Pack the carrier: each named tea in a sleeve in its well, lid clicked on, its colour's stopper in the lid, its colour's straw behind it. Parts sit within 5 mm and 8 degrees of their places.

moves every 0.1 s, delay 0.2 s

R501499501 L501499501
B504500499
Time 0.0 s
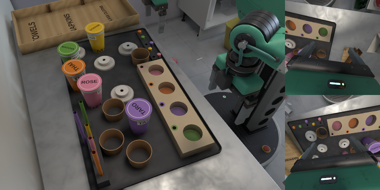C550 R511628446500600500535500406110e504586538 L552624346500600500535500406110e624581288

B513500496
B521500494
B520500494
B511500497
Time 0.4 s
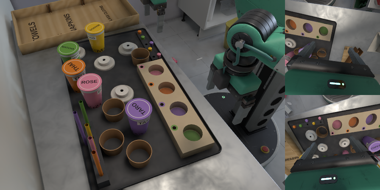C550 R507628446500600500534500406110e500586538 L547624345500600500534500406110e618581286

hold
hold
hold
hold
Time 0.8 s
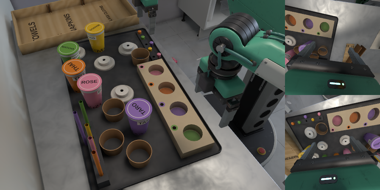C550 R504628446500600500534500406110e498586538 L544624345500600500533500406110e614581285

hold
hold
hold
hold
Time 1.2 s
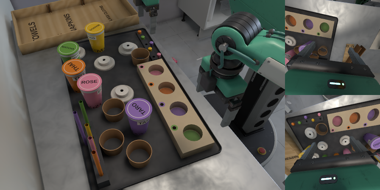C550 R503628446500600500534500406110e498586537 L543624345500600500533500406110e614581286

R498503506 L496503500500499500500
R493509512 L487509500500497500489
R486517522 L476518500500496500500
R482523529 L467525499499496500500
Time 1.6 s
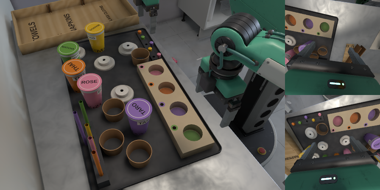C550 R502630448500600500534500406110e499587540 L541626344500600500535500406100e612581286

R482523531 L462530498499497500500
R485520527 L461532498500497500500
R488515520 L461533498500497501500e469511510
R492510514500500501500 L462534497
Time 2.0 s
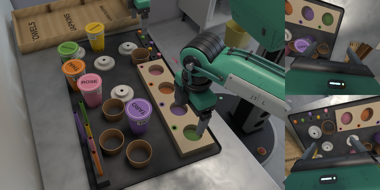C550 R495639460500600500534500406110e505592552 L525638344501600500540500408099e600586289

R496506509 L463535497499498501500
R498503505 L464536498499497501500
L466538498500497501500
L469539498500497501500
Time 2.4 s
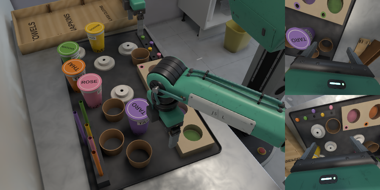C550 R492643464499600500534500406110e508593556 L509653343500600500544499410099e588592295

L475537498500497501500e479516514
L482533499e483513512
L490525499499498501500
L496519499
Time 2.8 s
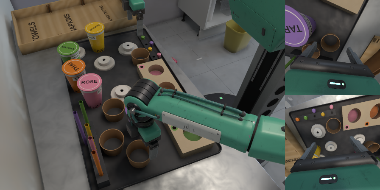C550 R492643464499600500534500406110e508593556 L498669343500600500547500412099e579599300

L499511500500499501500
L500506500
hold
L501500500
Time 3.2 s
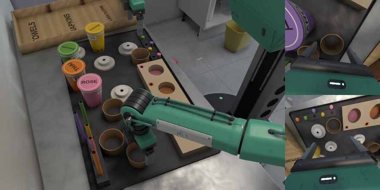C550 R492643464499600500534500406110e508593556 L496675342500600500548500412099e578602302

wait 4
R502499500 L502498500
hold
hold
hold
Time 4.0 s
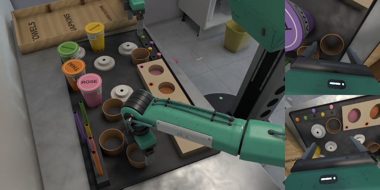C550 R492643464499600500534500406110e508593556 L496676342499600500548500412099e578602301

L499506500
L497513500501500500497
L498518501
L500517500500500500497
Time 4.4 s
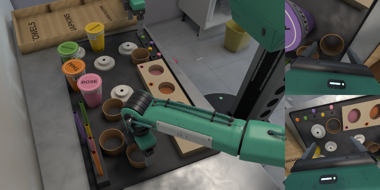C550 R492643464499600500534500406110e508593556 L496677342499600500548500412098e578602302

L501512500
L501507500500500500497
hold
L501500500500500500497
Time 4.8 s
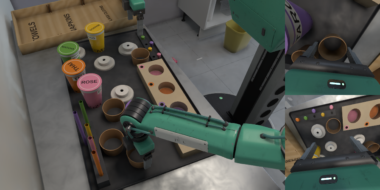C550 R492643464499600500534500406110e508593556 L495684342500600500548500412090e577607303

hold
L501499500500500500497
hold
L501499500500500500497
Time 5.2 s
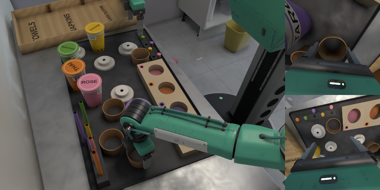C550 R492643464499600500534500406110e508593556 L495684342500600501548500412084e577607303

hold
hold
hold
hold
L503491501500501500500
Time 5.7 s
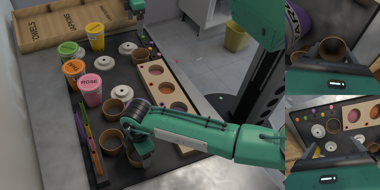C550 R492643464499600500534500406110e508593556 L495684342500600501548500412082e577607303

L507482501500502500500
L520474503500504501500e512485489
L534472506500506500500
L544473511500507500500
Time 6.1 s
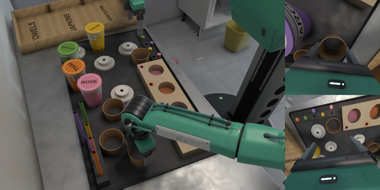C550 R492643464499600500534500406110e508593556 L499678343500600500545500411081e580603301

L548478516500506500500
L547483524500506500500
L544487531500506499500e513493493
R501499501 L537490540500506499500
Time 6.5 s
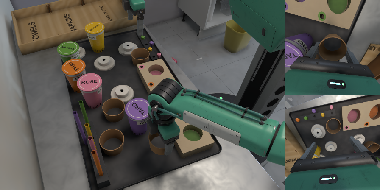C550 R493643464499600500534500406110e508593556 L518669349499600500537500407081e591599293

L529493546500506499500
L521498551501506499500
L513502553501506500500
L506506550500506500500
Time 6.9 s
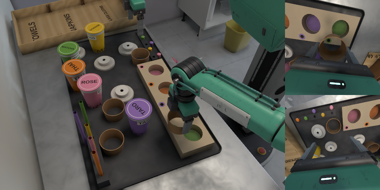C550 R493643465499600500534500406110e508593556 L531666368500600500528500404081e588599295

L502509543500506500500e467510522
L501512529500506500500e477507516
L500513516500505500500
L500510506
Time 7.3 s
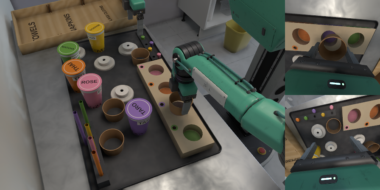C550 R492643465499600500534500406110e508593556 L533670385500600500520500402081e575602304

L501506502501501500500
L501503500
hold
L501499499
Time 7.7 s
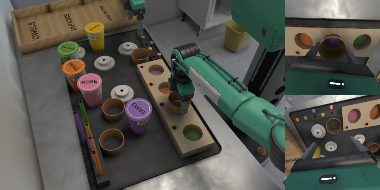C550 R493643465499600500534500406110e508593556 L533673387500600501517500401081e574605305

hold
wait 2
L502501499
L503502499500500499500
L503502499
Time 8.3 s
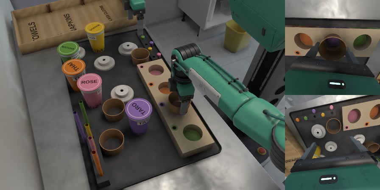C550 R492643465499600500534500406110e508593556 L533673387500600501517501402081e574605305

L501501500500500500518
L501500500
hold
hold
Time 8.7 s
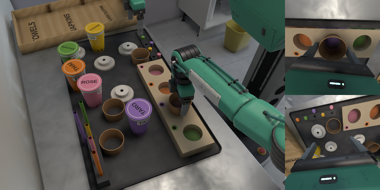C550 R492643465499600500534500406110e508593556 L533674387501600501517500402099e574605305

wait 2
L501492500
L498483500
L486474500500501500500
L474469500500502500500
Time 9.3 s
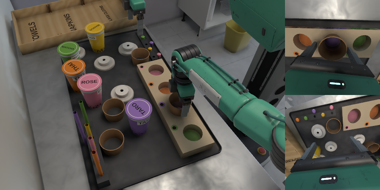C550 R492643465499600500534500406110e508593556 L533672387501600501517500402099e574603305

L463469501500502500500
L456473501501502500500e480484514
L452477500500502500500
L451481500500502501500
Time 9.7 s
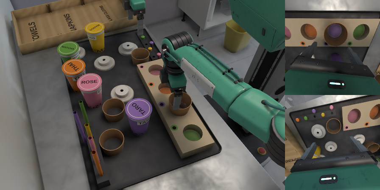C550 R493643465499600500534500406110e508593556 L521660387501600501515500401099e568597309

L450486501500502501500
L449492500500502501500
L448498500e476499528
L450506500500502501500e476501530
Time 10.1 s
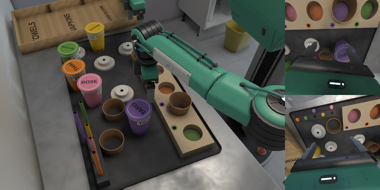C550 R493643465499600500534500406110e508593556 L499653387501600501512501401099e558594319

L455519500e479510530
L463531499500502501500e481516529
L476537499500502501500
L488538499
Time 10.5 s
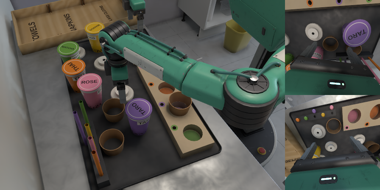C550 R492643465499600500534500406110e508593556 L478658388501600501509501400099e549597331

L497531499
L501521499
L502513499
L501507500
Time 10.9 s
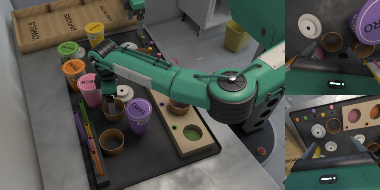C550 R492643465499600500534500406110e508593556 L472672388501600501508501400099e548604335

L501503500
hold
R501499499
hold
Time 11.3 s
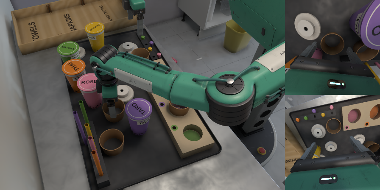C550 R492643465499600500534500406110e508593556 L472675388500600501508501400099e548605335

L501500500
L501506500499501501500
L501513500499501501497
L501517500
L500516499500500500497
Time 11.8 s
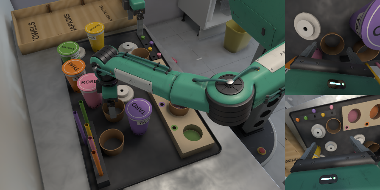C550 R492643465499600500534500406110e508593556 L472677388499600500507500400098e548607336

L501512499
L502507499500500500497
L501502500
L501499500500500501497
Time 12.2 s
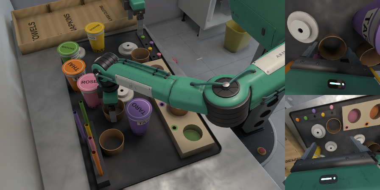C550 R492643465499600500534500406110e508593556 L472684388500600500507500400090e548610337

hold
L501499499500500500497
hold
L501499500500500500497
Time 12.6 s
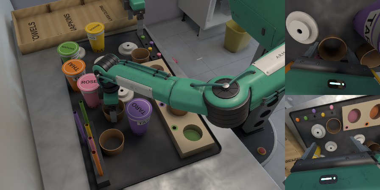C550 R492643465499600500534500406110e508593556 L472684388499600500507500400084e548610337

hold
hold
hold
L502492500
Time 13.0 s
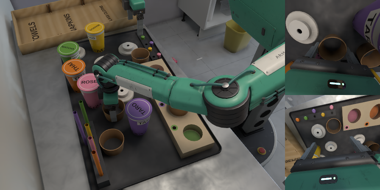C550 R492643465499600500534500406110e508593556 L472684388500600500507500400082e548610337

L504484502500501500500e498491499
L510476511500503500500e498485497
L519472522500504500500
L527474529500505500500
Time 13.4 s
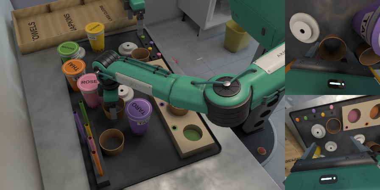C550 R492643465499600500534500406110e508593556 L474679390500600500505500400082e548606336

L534480531500505500500
L538486530501504500500
L541489528501504500500e502497496
L545493524500504499500e503498495
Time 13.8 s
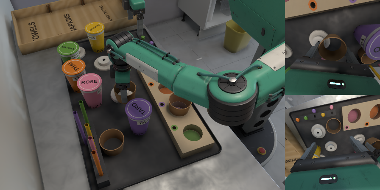C550 R492643465499600500534500406110e508593556 L487670403499600500498500400082e548603333

L547496520500504499500e505499492
L549499515500504499500e506502491
L549500511500504500500e507503490
L544504506500504500500e508506490
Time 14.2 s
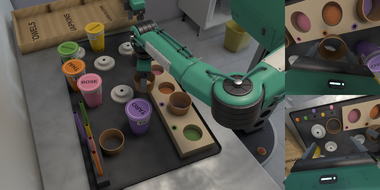C550 R492643465499600500534500406110e508593556 L507668411499600500492500400082e550602330

L537506503501504499500e507506492
L525508501501504499500
L515509500500503500500
L507508500500502500500
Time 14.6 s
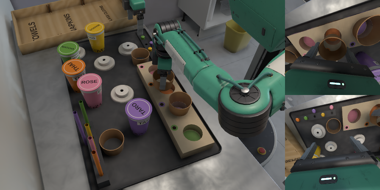C550 R492643465499600500534500406110e508593556 L522670413499600501486501401082e553604326

L503505500
hold
hold
hold
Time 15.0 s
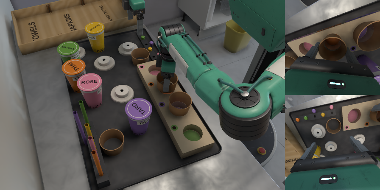C550 R492643465499600500534500406110e508593556 L524673413499600501484501401082e554605326

L502501499499500500500
L502503498
L502503499
L501501499500500500517
hold
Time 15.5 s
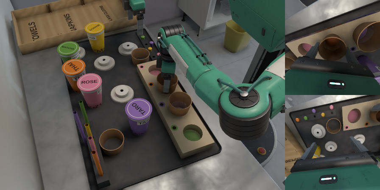C550 R492643465499600500534500406110e508593556 L524674413499600500484500401082e554606326

hold
hold
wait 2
L502491500
L501481498500499500500
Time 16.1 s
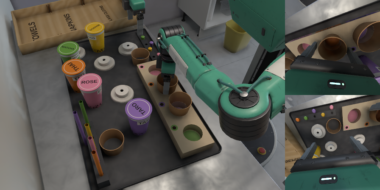C550 R492643465499600500534500406110e508593556 L524674413500600500484500401099e554606326

L494471492500495500500
L487465483500492500500
L479467472500491500500
L472472464500491500500e512481482
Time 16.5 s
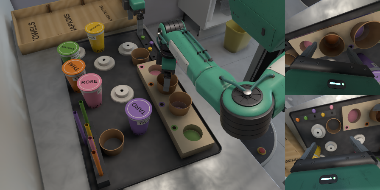C550 R492643465499600500534500406110e508593556 L522665411500600500489499401099e555600324

L469479460501491500500e512484484
L467484458500492501500
L467489457500493501500
L466492457500493500500
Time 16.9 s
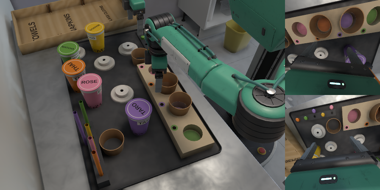C550 R492643465499600500534500406110e508593556 L510655396500600500502500400099e559594317

L466497457500493500500
L466501457500493500500
L467506457500493501500e499502501
L467511458499493501500e496501504
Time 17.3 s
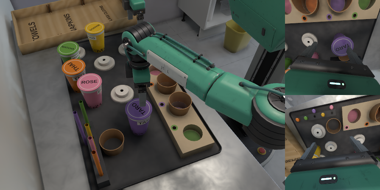C550 R492643465499600500534500406110e508593556 L494652378500600500513500401099e562593314

L469519460499492501500
L472526465500492501500
L479532472500492500500
L486535481500493501500
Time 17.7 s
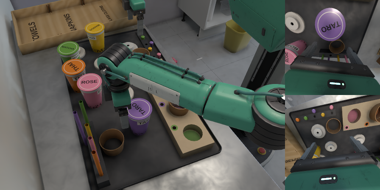C550 R492643465499600500534500406110e508593556 L479659360500600500524500403099e560596316

L492531490499495501500
L497523496499496501500
L500514500
L501507500
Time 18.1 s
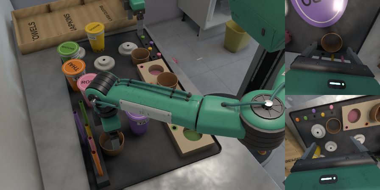C550 R492643464499600500534500406110e508593556 L473672353500600500533500405099e559603319

hold
L502501500
hold
L501499501
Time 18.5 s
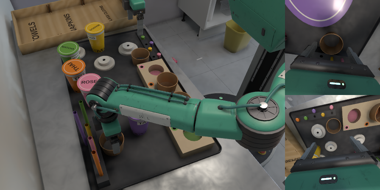C550 R492643465499600500534500406110e508593556 L473675353499600500534500406099e559604319

L501500501
L500506502
L498512502500500499497e495506509
L499516502e495506509
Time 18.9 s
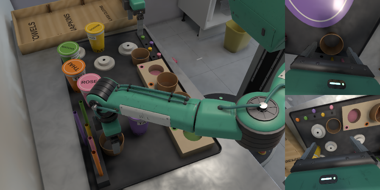C550 R492643465499600500534500406110e508593556 L473676353499600500534500406099e559605320

L500516500e496507507
L501512500500500500497
L501507499
L501502500500500501497
